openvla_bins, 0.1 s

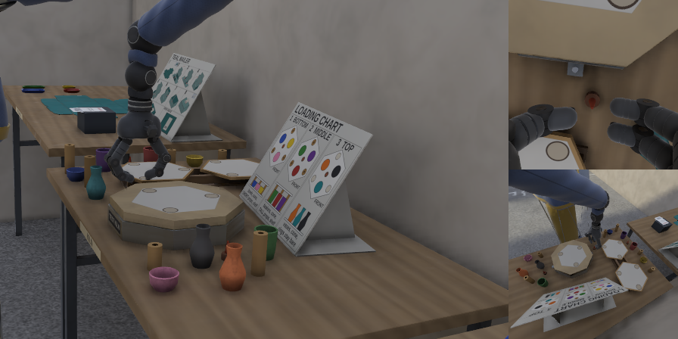R -297 25 1624, -7 97 25, -86 7 -50, 34, tips 0 -29 159, 15 27 160, -15 27 160. Base. Camera 507, 7 -97 -25

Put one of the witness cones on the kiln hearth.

128 132 128 127 130 129 57 128 128 128 128 128 128 128 128 128 128 128 128
